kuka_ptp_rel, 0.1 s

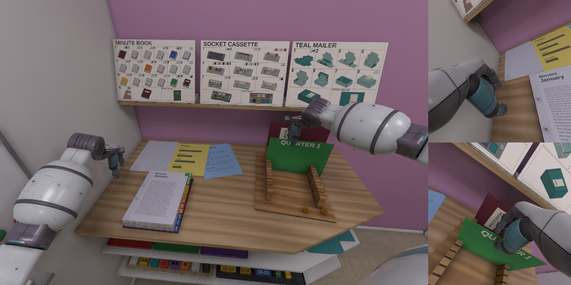R joints 48 79 -43 89 48 -57 55, 666 -732 220, 7 -6 -100, 79 -60 9, 14, tips 21 41 153, 34 75 155, 9 75 155. L joints 60 14 -37 72 25 -69 19, 896 64 156, 6 -2 -100, -98 20 -6, 52, tips 21 -22 153, 30 -94 154, 6 -94 154. Torso joints 556. Base. Head -26 34. Camera 125 -39 735, 75 -36 -56, -44 -90 0

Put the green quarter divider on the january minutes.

R: PTP_REL {A1 -0.01, A2 -0.08, A3 -0.02, A4 -0.05, A5 -0.08, A6 0.00, A7 0.02}
R: GRIP(14.1)
L: GRIP(52.0)
